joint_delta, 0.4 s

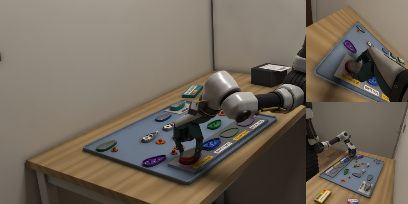R joints 6 6 96 -30 -93 76, 401 -367 42, 0 0 -100, 18 -98 0, 23, tips 15 20 125, 15 72 126, 6 44 64, -10 42 57, -22 41 52. Torso joints 387. Base. Camera 1127 418 546, -58 -75 -31, -77 63 -8

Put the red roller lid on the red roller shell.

R500500500500500500511t500492500i500509500m500499507r500499504l500499504 B500500500
